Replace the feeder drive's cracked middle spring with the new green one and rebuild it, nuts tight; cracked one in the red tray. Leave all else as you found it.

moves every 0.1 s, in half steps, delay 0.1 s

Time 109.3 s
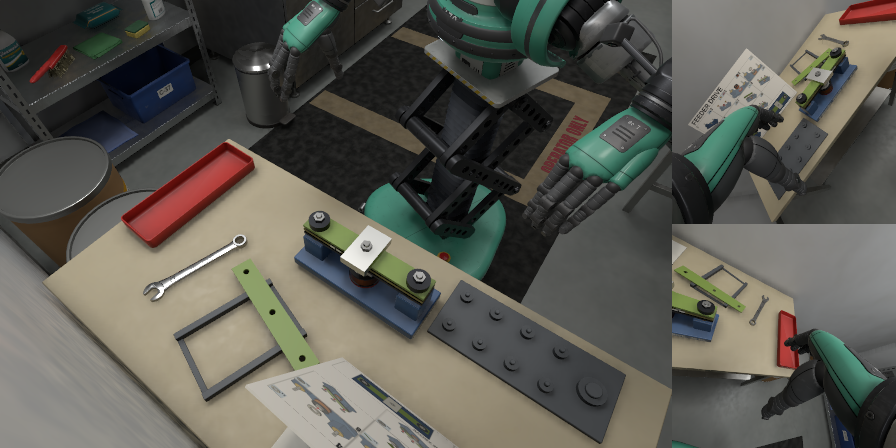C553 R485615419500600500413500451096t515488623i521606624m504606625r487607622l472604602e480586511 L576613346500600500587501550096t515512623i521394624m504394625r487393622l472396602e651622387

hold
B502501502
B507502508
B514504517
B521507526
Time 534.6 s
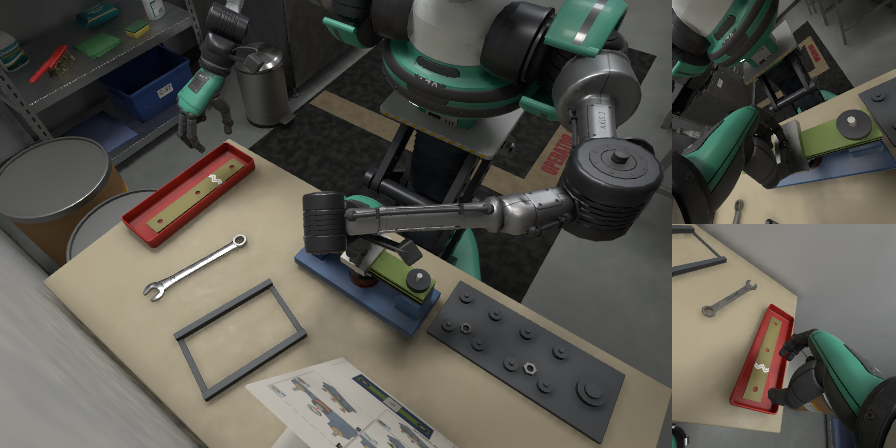C553 R431646419500600500425500434054t515512625i524581625m507581625r490540566l478539560e454604521 L508646349499600502459502409005t517468607i519441609m507455563r489458556l478458551e576596335

L500502500495496498500t501494497i501506497
L500502500496494497500t500501500i501500500
L500502500499486498500i501499500
L500502500500450500500t500502500i500498500
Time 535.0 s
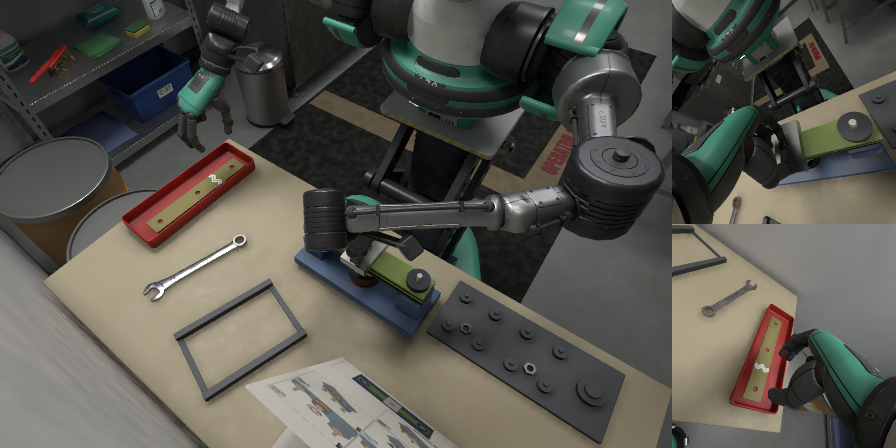C553 R431646419500600500425500434054t515512625i524581625m507581625r490540566l478539560e454604521 L508646349500600500464500407006t517469607i519440609m507455563r489458556l478458551e577596334

L499500498498410501500t500503500i499498500e576500484
L500500496500388500500t500505501i499495500
L501500497501384502500t499508501i498490500m500501505r500500503l501502503e605490492
L501500497501384502500t499504500i498490500m500502507r500501504l500501503
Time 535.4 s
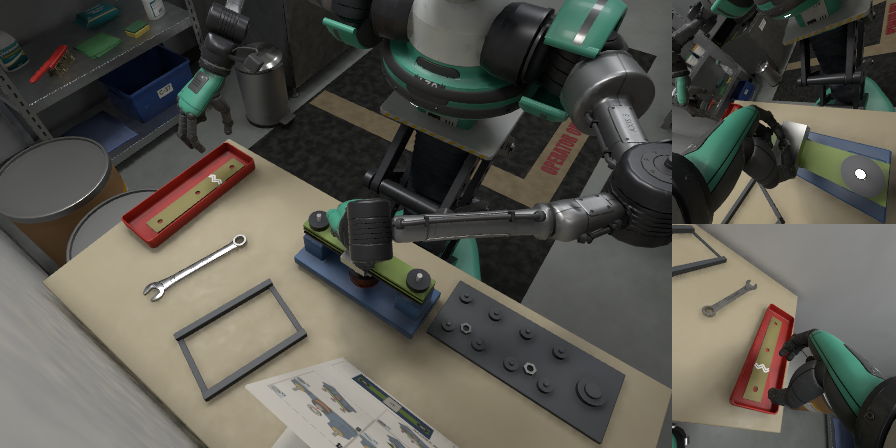C553 R431646419500600500425500434054t515512625i524581625m507581625r490540566l478539560e454604521 L508646348500600499535499406013t517474607i518435608m507456563r489458557l478458552e595595332

L501500497500384500500t500502499i498492499m500501509r501502507l501502505
L502500499500392500500r500500504l500501503e586474513
L502498499499400503500t501498499i500499500m499499505r500501506l501501505e563456517
L502498499499406503500t501493498i501507499m499499501r500500502l501500502
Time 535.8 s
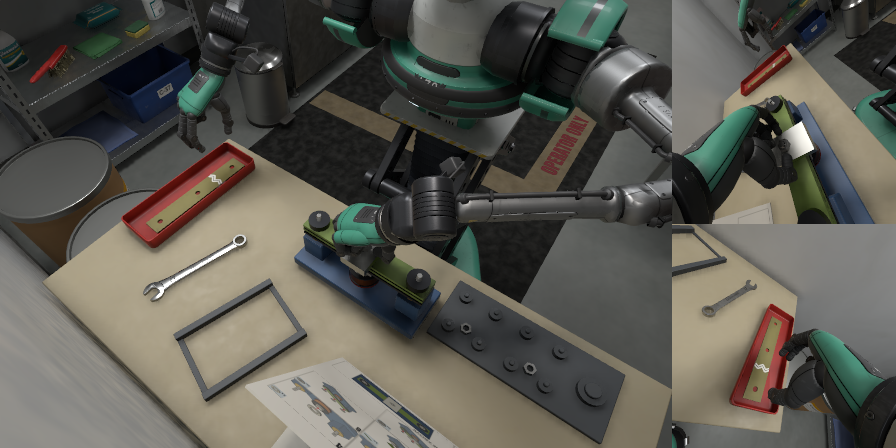C553 R431646419500600500425500434054t515512625i524581625m507581625r490540566l478539560e454604521 L508646348501600499591499458018t517476606i517428607m507457573r490459563l478461557e612589334

L502498499501412502500t501488497i502512497m500500497r500500499l501500499
L503498501500416500500t501487495i502514495m500500497
L503498501499414498500t499505501i499498502m500500502r500500502l500500502e492484502
L500498500500408500500t500508501i499493503m500500502r500500502l500500502
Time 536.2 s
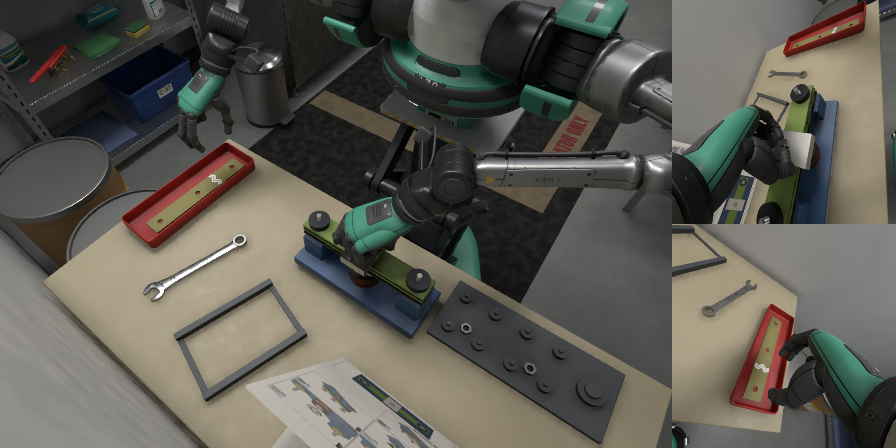C553 R431646419500600500425500434054t515512625i524581625m507581625r490540566l478539560e454604521 L509646348500600500599500511005t517468605i518438605m506457570r490459563l479460556e616584336

L500498500500402500500t500510503i499492504m500500502r500500502
L500498500497394499500t500504501i499497501m500500502r500501501l500500501
L500500500497386499500t500500501e398472495
L500500500497382499500i500501499m500500501
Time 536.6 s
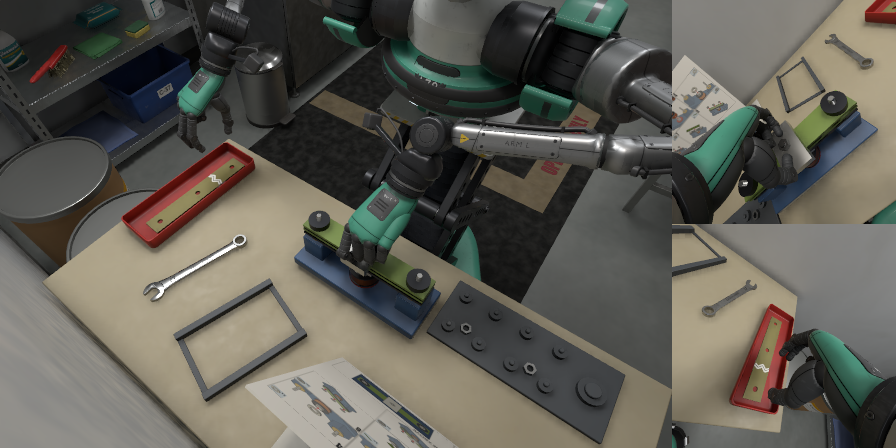C553 R431646419500600500425500434054t515512625i524581625m507581625r490540566l478539560e454604521 L509646348500600501568500574017t517476606i517431608m506457574r490460566l478461559e607582335

L501498502499382498500t500499500e379480511
L502500504499382498500
L502500504498384496500e390478530
L503500505500384496500e401448547
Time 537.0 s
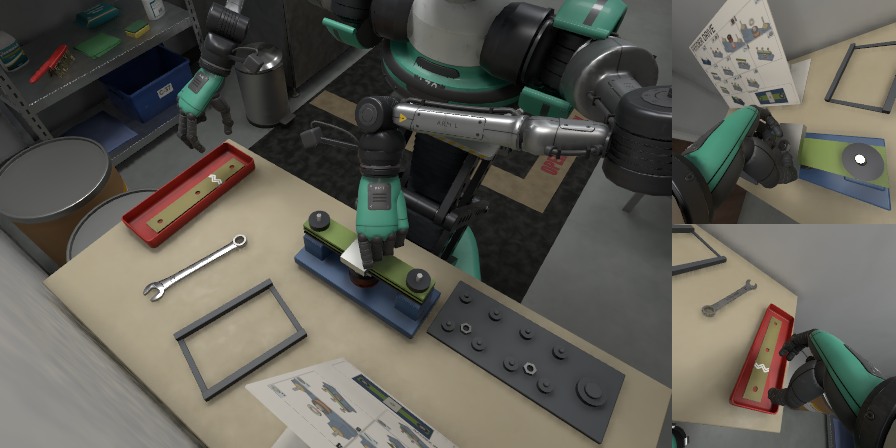C553 R431646419500600500425500434054t515512625i524581625m507581625r490540566l478539560e454605521 L510647348499600500480499598016t517475607i517431607m506457574r490460566l478461559e579577338

L500496504500400496500e420444551
L500496504499442498500
hold
hold
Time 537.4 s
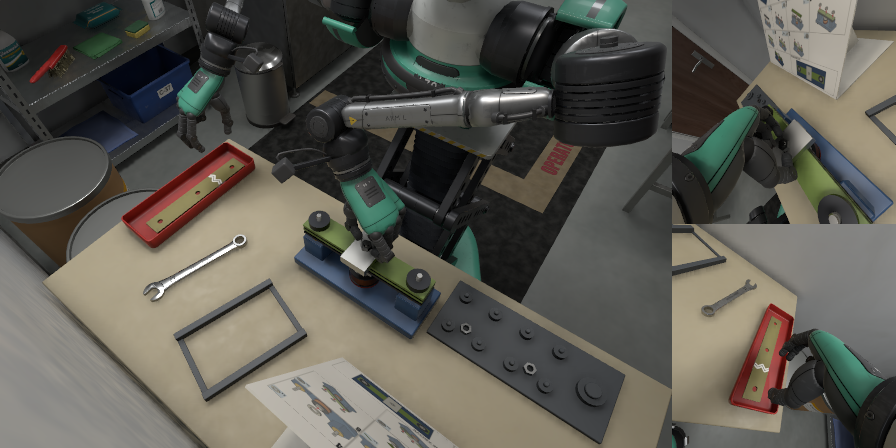C553 R431647419500600500425500434054t515512625i524581625m507581625r490540566l478539560e454604521 L510646349500600500439500579016t517475606i517431607m506457574r490460566l478461559e569570344

hold
hold
Lt500499500i500501500
Lt500496500i500505500
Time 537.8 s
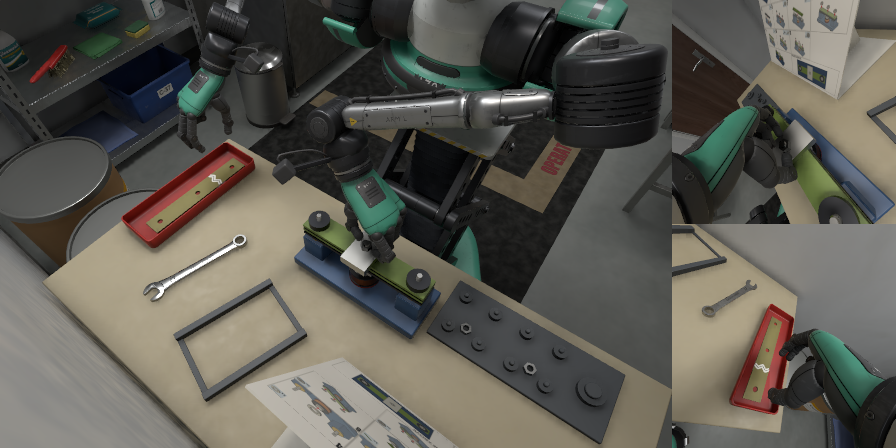C553 R431646419500600500425500434054t515512625i524581625m507581625r490540566l478539560e454604521 L510646349500600500439500579016t517475606i517431607m506457574r490460566l478461559e569570344

hold
Lt500496500i500505500
Li500505500
Lt500498500
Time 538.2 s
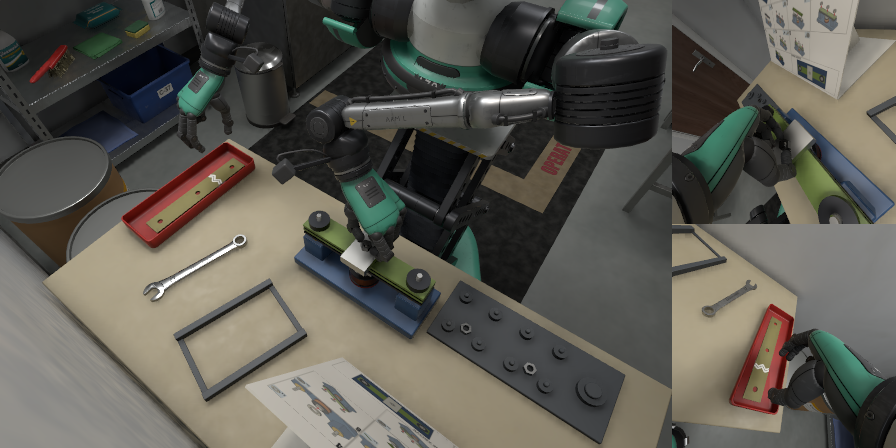C553 R431646419500600500425500434054t515512625i524581625m507581625r490540566l478539560e454604521 L510646349500600500439500579008t517470607i518437608m506457574r490460566l478461559e569570344

L500500500500502500500t500498500i500505500e497496504
Lt500497500i500501500e499496503
Lt500499499i500502499
Lt501491495i502510494m500500498r500499498l501500499
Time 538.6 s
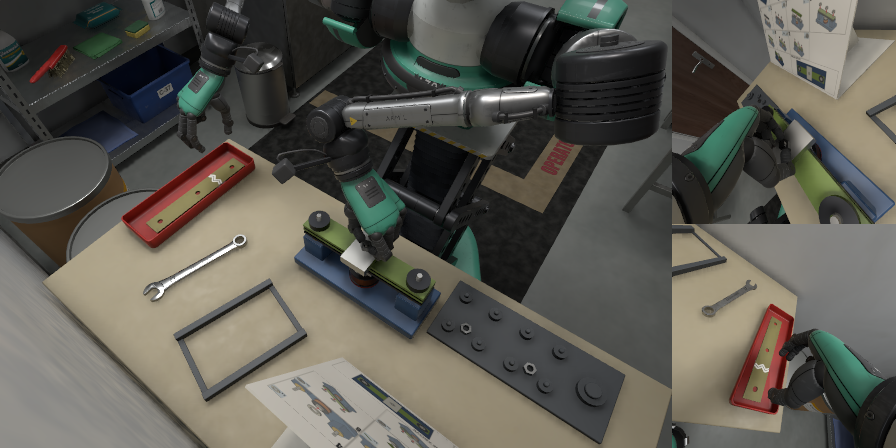C553 R431646419500600500425500434054t515512625i524581625m507581625r490540566l478539560e454604521 L510646349500600500440500580006t517469606i518439608m506457574r490460566l478461559e569569344

L499498498500504500500t503483490i504517489m500500497r500500497l501500497
L499498498500538500500t503479488i505520487m500500497
L498498496500578500500m500500497r500500497e548484489
L498498496503604501500t503478487i505521486m500500497r500500497l500500498
L498498496502610499500m500500497l501500498e588488480
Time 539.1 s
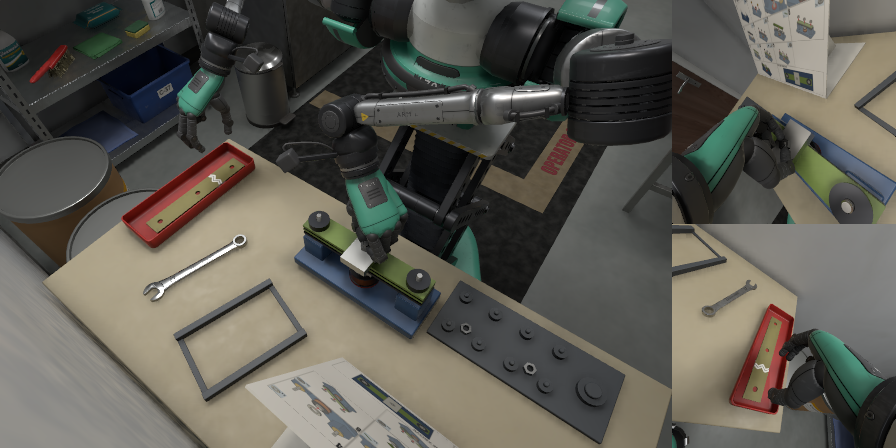C553 R431646419500600500425500434054t515512625i524581625m507581625r490540566l478539560e454604521 L510646348500600500472500596004t517468606i518440608m506457570r490460562l479461556e578567342

L498500496500610500500m500500497r500500497l500499498
L496500497500610500500m500500497l500499498e605508484
L497500499500610500500
L497500499500608500500i505521485m500500497r500499497l500499498
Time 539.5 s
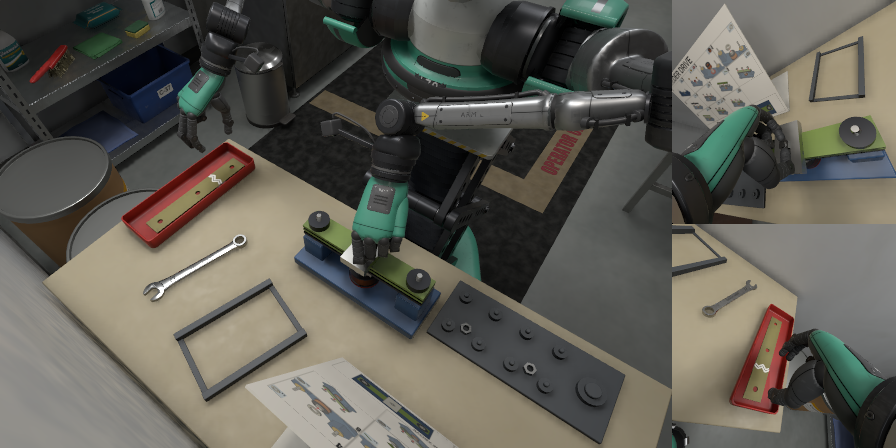C553 R431646419500600500425500434054t515512625i524581625m507581625r490540566l478539560e454604521 L509646348500600500550499587004t517468607i518440608m506457566r490460559l479460554e599569338

L496500502500602500500e584530496
L496500502501592502500
L497500504500586500500m500499499r500499499l500499499
L497500504500582500500
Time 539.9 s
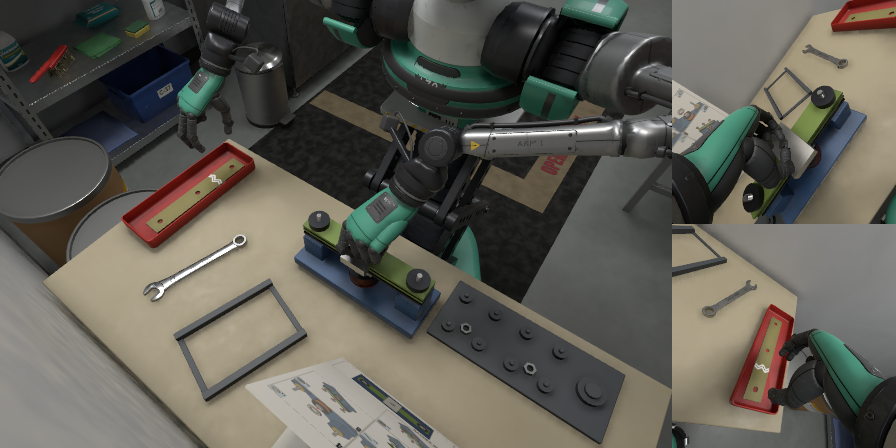C553 R431646419500600500425500434054t515512625i524581625m507581625r490540566l478539560e454604521 L509646348500600500594500534004t517467607i518440608m506457564r490459557l478459552e613575338

L497500504500580500500e515544489
L497500504501582502500m500499499r499499499e504570480
L497500504501588502500e490586478
L499500503500592500500e468578480
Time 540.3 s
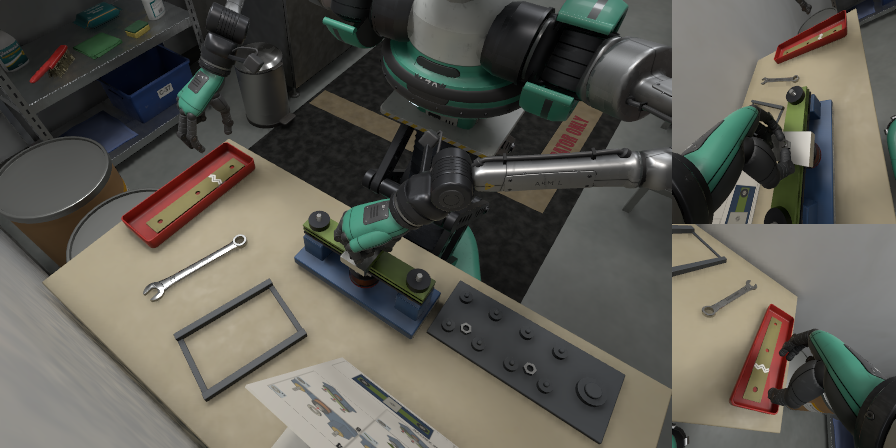C553 R431646419500600500425500434054t515512625i524581625m507581625r490540566l478539560e454604521 L509646348500600500597500476005t517467607i518440608m506455563r490458556l478458551e613588335

L500502504500600500500
L500502504500608500500
L500500504500612500500e410516492
L500500504500608500500
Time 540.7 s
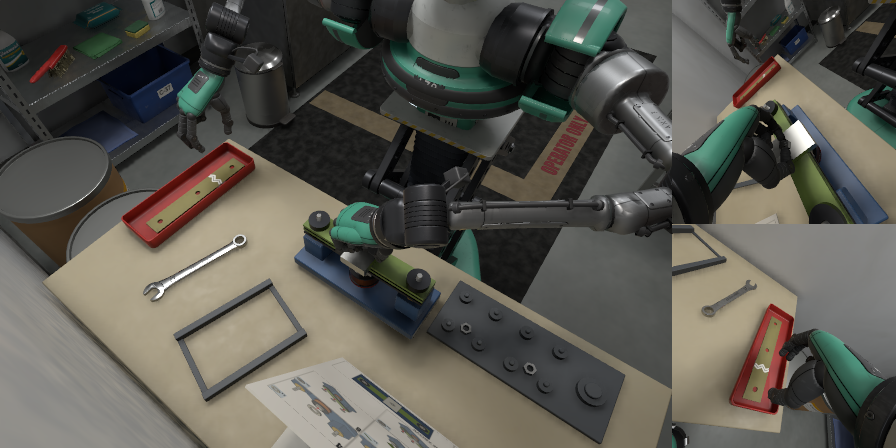C553 R431646419500600500425500434054t515512625i524581625m507581625r490540566l478539560e454605521 L508646348500600500556500417005t517467607i518440608m506455563r490458556l478458551e599596332

L502500504500592500500
L502500504500574500500e432502506
L501500502500562500500
L501500502500558500500e445486510
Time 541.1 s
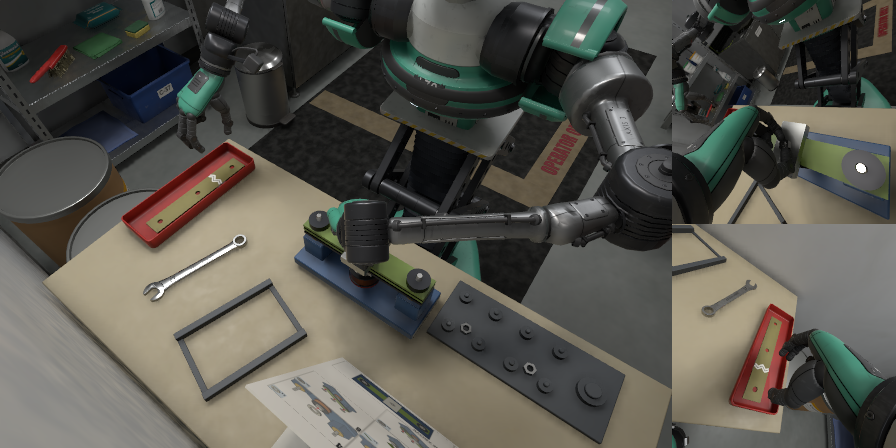C553 R431647419500600500425500434054t515512625i524581625m507581625r490540566l478539560e454604521 L508646348500600500503500400005t517467607i518440608m506455563r490458556l478458551e587597332

L501500502499556498500
L501500502497550499500
L503500501498532501500
hold
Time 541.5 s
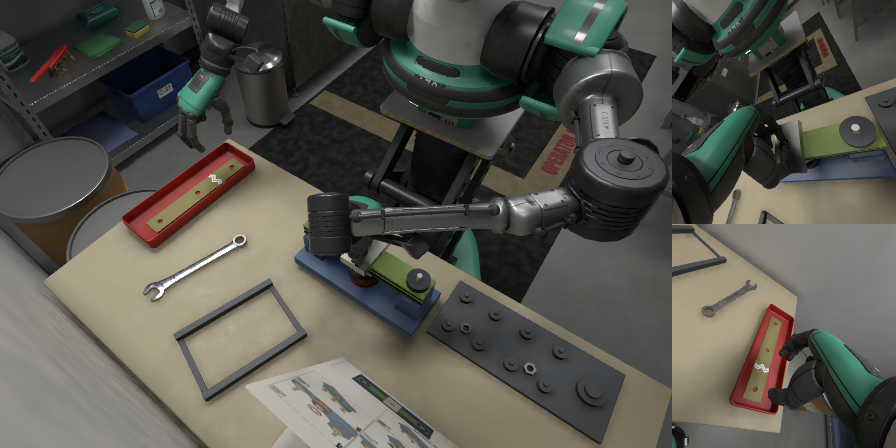C553 R431646419500600500425500434054t515512625i524581625m507581625r490540566l478539560e454604521 L508646349500600500461500408005t518467607i518440608m506455563r490458556l478458551e576596335

hold
L502500499499498498500t502483490i504517489r500499500
L500500500499496498500t500494497i501506497r500499500
L500500500500494500500t500501500i500499500r500501500
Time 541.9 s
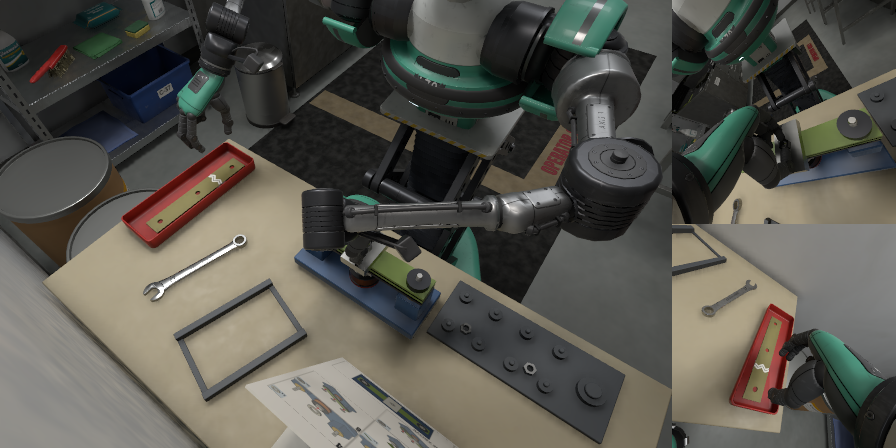C553 R431646419500600500425500434054t515512625i524581625m507581625r490540566l478539560e454604521 L508646349500600500460500409005t518467607i518440608m506455563r490457556l478458551e576596335

L500500500500486500500t500502500r500501500
L502500499500450500500t500503500i500498500e541496489
L501500497498410501500t500503500i500498500
L500500496498388501500t500506501i499493500m500501502r500500501l500501501e601496485
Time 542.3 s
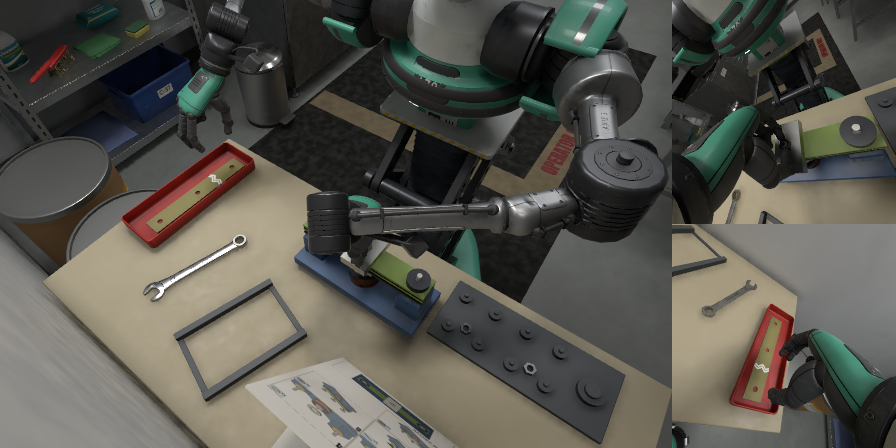C553 R431647419501600500425500434054t515512625i524581625m507581625r490540566l478539560e454604521 L508646349500600500483500401008t517470607i518439608m506455563r490458556l478458551e584595333

L501500497501384502500t500505500i499491500m500501506r500502503
L501498497501382502500i499491500r500501506l500501503e606486501
L501498497500384500500m500500506l501502506
L501498497499390503500i499497500m500500506r500500503
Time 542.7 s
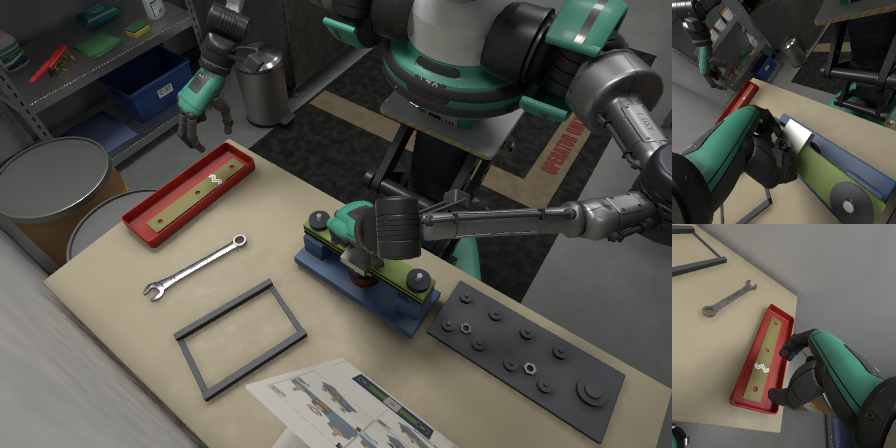C553 R431646419500600500425500434054t515512625i524581625m507581625r490540566l478539560e454604521 L508646348501600499553499415017t517475607i517431607m506456567r490460559l478459553e600594332

L502500499499398503500t500499500i500501500r500500502l500500503e565464516
L502498499501406502500i500503500m500500503r500500502l500500502
L502498499501412502500r500500502e525456515
L503500501500416500500m500500501r500500502
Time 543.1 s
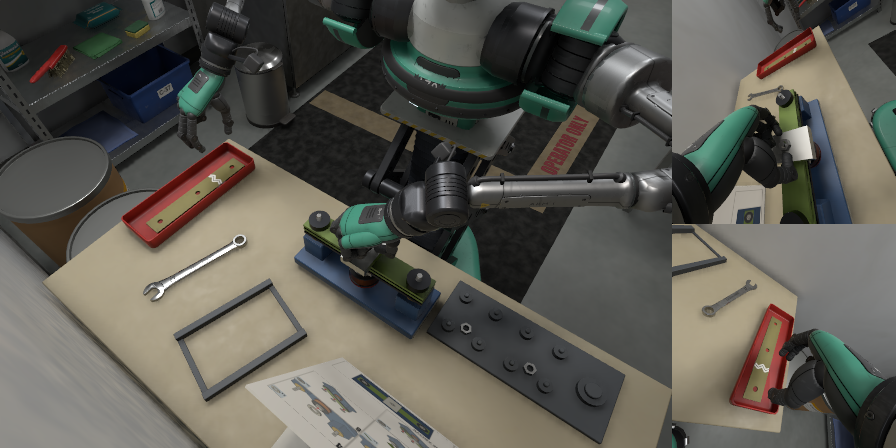C553 R431646419500600500425500434054t515512625i524581625m507581625r490540566l478539560e454604521 L509646348500600500598500481016t517475607i517430608m506456573r490460564l478460558e615585335

L503498501499414498500r500500502e492484502
L502498499500410500500l501500501
L499498498498404501500
L500498500498394501500
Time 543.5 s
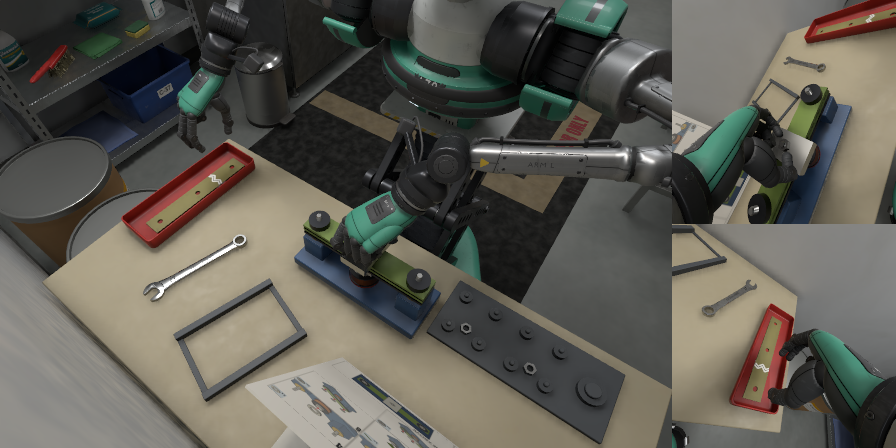C553 R431646419500600500425500434054t515512625i524581625m507581625r490540566l478539560e454604521 L509646348501600501594499535015t517474607i517431608m506456574r490460566l478461559e614583336

L501498502497386499500e403470495
L501500502499382498500
L501498502499382498500e379480511
L501498502499382498500
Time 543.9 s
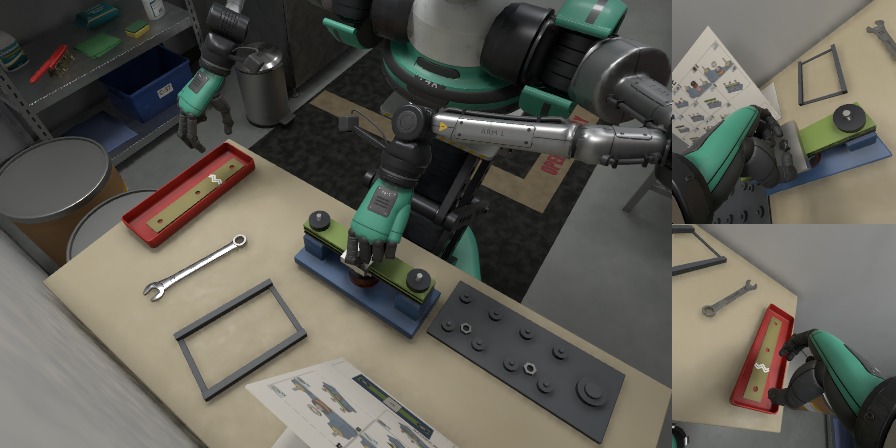C553 R431646419500600500425500434054t515512625i524581625m507581625r490540566l478539560e454605521 L510646348500600501542500591015t517474607i517431608m506456574r490460566l479461560e596579335

L502500504498382496500e390488525
L501502506500384496500e400464541
L501498506499400498500e421448548
L500498504499442498500
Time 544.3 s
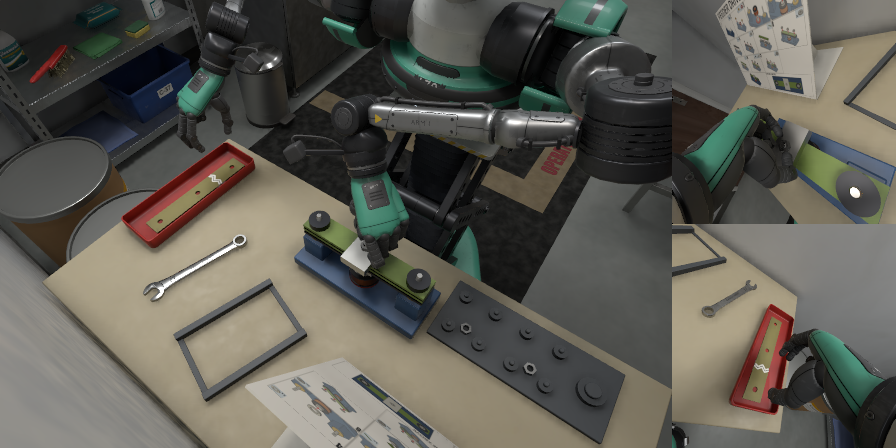C553 R431646419500600500425500434054t515512625i524581625m507581625r490540566l478539560e454604521 L510647348500600500452500588015t517474607i517431608m506456574r490460566l479461560e571572342

hold
hold
hold
hold
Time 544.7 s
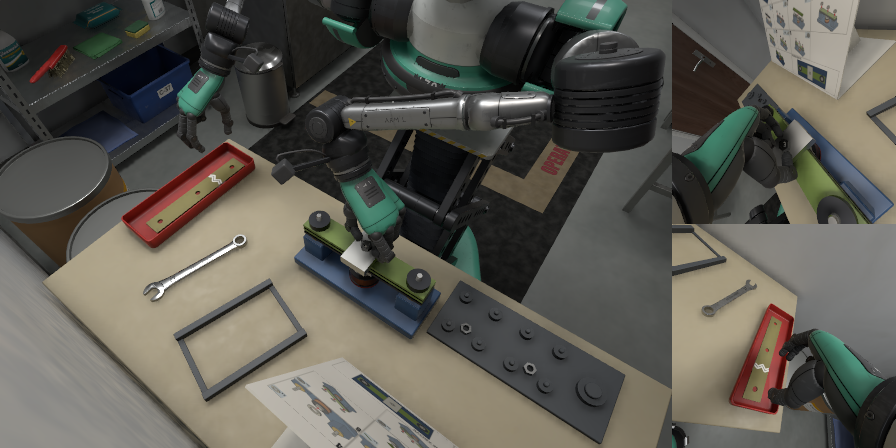C553 R431646419500600500425500434054t515512625i524581625m507581625r490540566l478539560e454604521 L510646349500600500439500579015t517474607i517431608m506456574r490460566l479461560e569571344

Lt500499500i500501500
Lt500495500i501505500
hold
Li501505500
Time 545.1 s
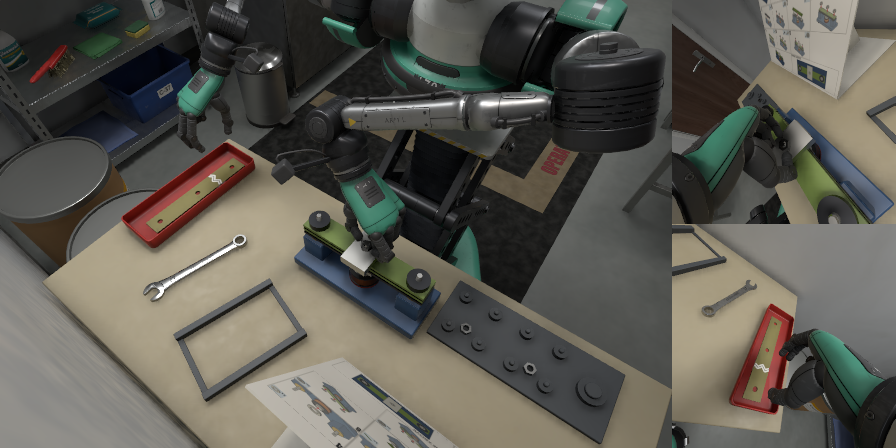C553 R431646419500600500425500434054t515512625i524581625m507581625r490540566l478539560e454604521 L510646349500600500439500579012t517472607i518434608m506456574r490460566l479461560e569571344

Li500505500
L500498500500502500500i500505500
Lt500498499i500505500
Lt500497500i500499500
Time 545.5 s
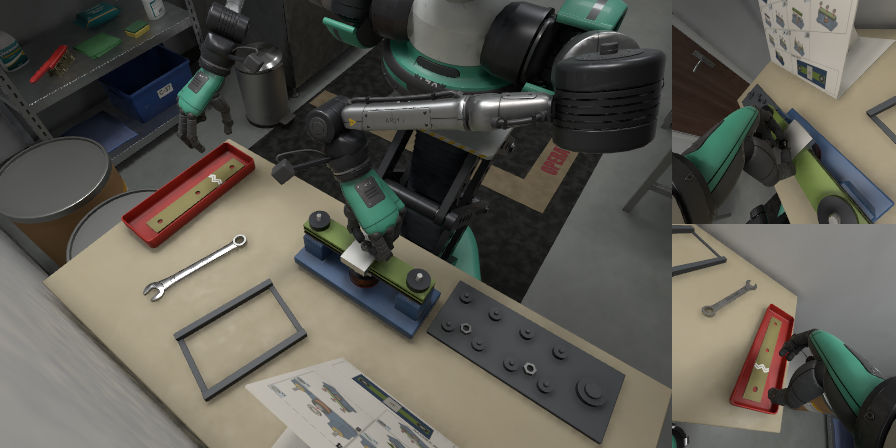C553 R431646419500600500425500434054t515512625i524581625m507581625r490540566l478539560e454604521 L510646349500600500439500579007t517469607i518439608m506456574r490460566l479461560e569571344

L500500500t500498500i500501500
Lt501494497i502507496m500500499r500500499l500500499
L500500500500502500500t502486492i503516491m500500497r500500497l500500497
L502500499500520500500t503479487i505522485
L499500498500540500500i503521486m500500497r500500497
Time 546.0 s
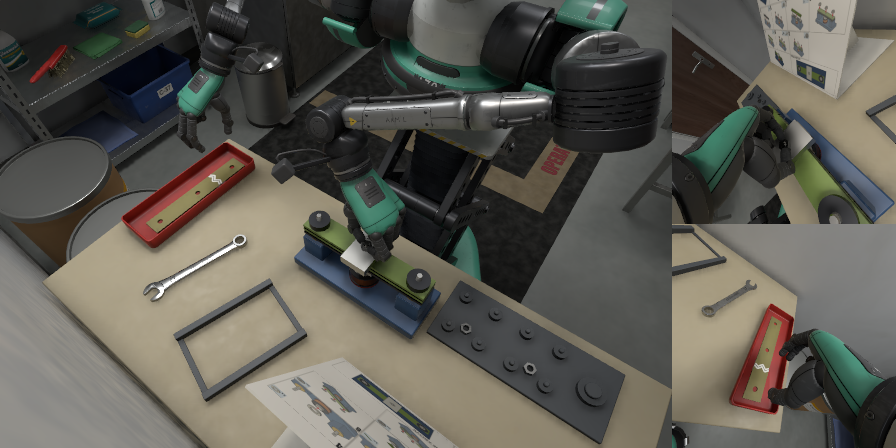C553 R431646419500600500425500434054t515512625i524581625m507581625r490540566l478539560e454604521 L510646349500600500440500580004t518467606i520440608m506456573r490460565l479460559e569571344

L499498498500552500500t503478487i501522486m500500497r500500497l501499498e531486494
L501498497500554500500i504522485m500500497l501499498
L501500497500556500500t503478486m500500497r500500497l501499498
L501500497500556500500m500500497r500500497l500500498
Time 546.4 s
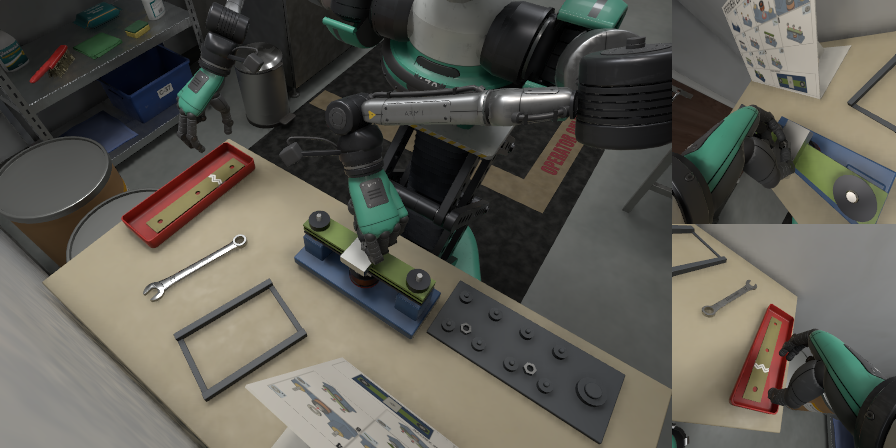C553 R431646419500600500425500434054t515512625i524581625m507581625r490540566l478539560e454604521 L510646348500600500474500596004t518468607i518440609m506456569r490460561l479460555e577568342

L501500497500556500500e547494491
L499500498500556500500m500500497r500499497l500500498
L499500498500556500500
L499500498500556500500
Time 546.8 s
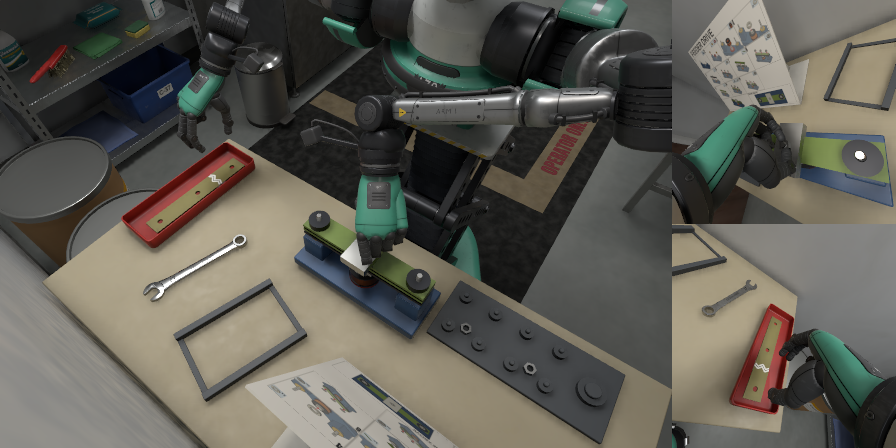C553 R431646419500600500425500434054t515512625i524581625m507581625r490540566l478539560e454604521 L510646348500600500514500599005t519468607i518440609m506456565r490459558l479459553e587568340

L499500498500544500500m500499498r500499499l500499498e544500495
L497500499500530500500
L497500499500522500500
L498502501500520500500t499477485r499499499
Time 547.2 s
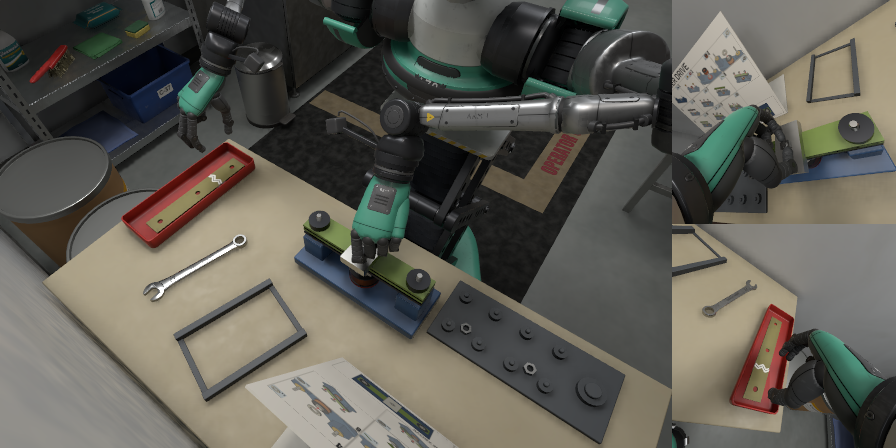C553 R431646419500600500425500434054t515512625i524581625m507581625r490540566l478539560e454604521 L510646348501600500541500591005t521468607i518440609m506455563r490458557l478459551e594569339

L498500501500496500500
hold
hold
hold
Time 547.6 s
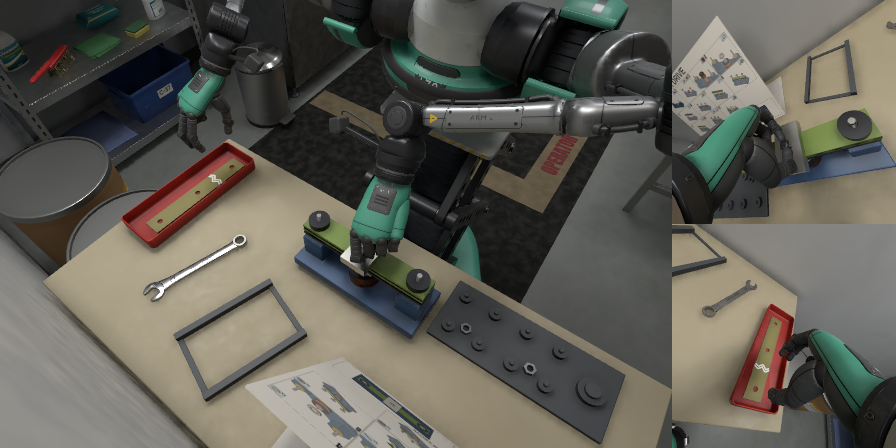C553 R431646419500600500425500434054t515512625i524581625m507581625r490540566l478539560e454604521 L510646348501600500541500591005t520468607i518440609m506455563r490458556l478458551e594569339

L500500500500500500500
Lt499484491i503516490
Lt500496498i501504498
L498500501500500500500t500501500i500499500
L498500501t499502500
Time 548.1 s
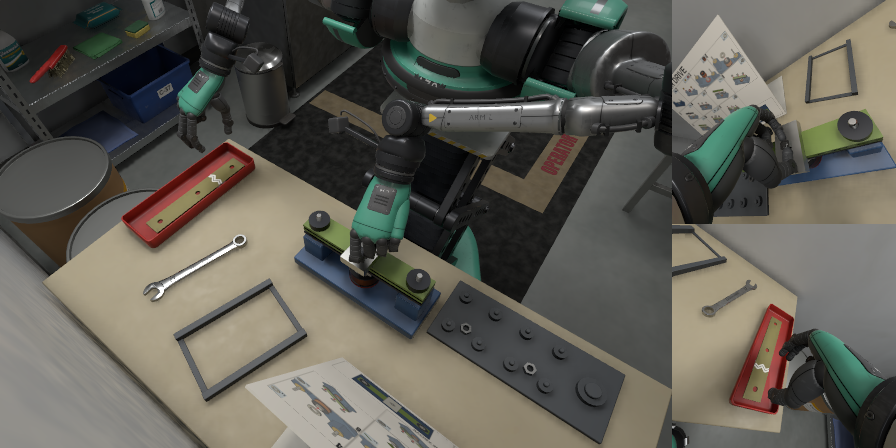C553 R431646419500600500425500434054t515512625i524581625m507581625r490540566l478539560e454604521 L510646348500600500540500592006t521468607i519440609m506455563r490458556l478458551e594569339

Lt500503500i499498500
Lt500503500i499497499
L500492500t499506500i499492499m500501503r500501502l500501501
L500466500t498504500m500501507r501503503l501502505
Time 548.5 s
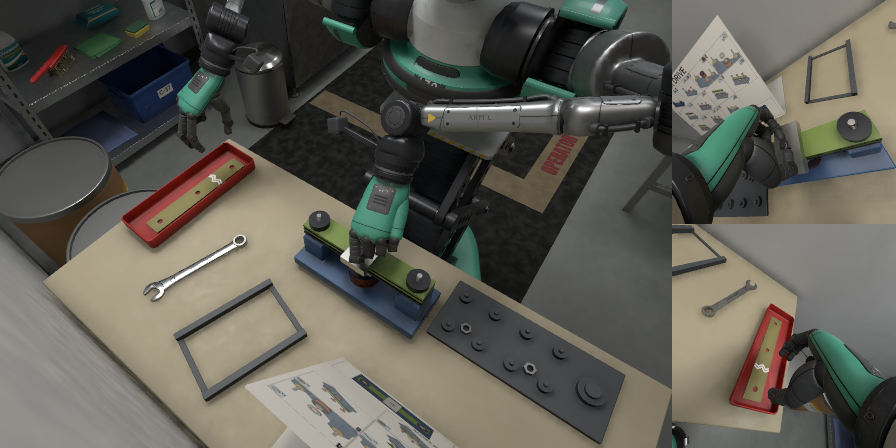C553 R431646419500600500425500434054t515512625i524581625m507581625r490540566l478539560e454604521 L509646348501600500540500592011t520472607i518437609m506455563r490458556l478458551e594569339

L508444494t497502499m500502507r500502506l500501504e527480510
L531444481i500499499m500501507r500501504l501502504e555482509
L554460465m500500505r500500503l500501504
L574478450r500500502l501501504
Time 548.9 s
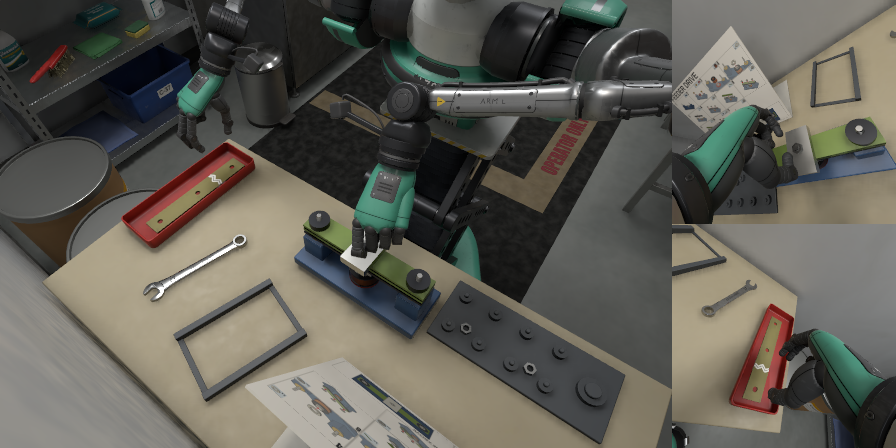C553 R431646419500600500425500434054t515512625i524581625m507581625r490540566l478539560e454604521 L513636345500600500540500592016t518475606i517431608m506457571r490460561l478461556e604566340

L587494441r500500502l500499503
L591500439r500500502l501500502
L590502442m500500501r500500502l500500501e611556525
L588508443r500500502e605572530
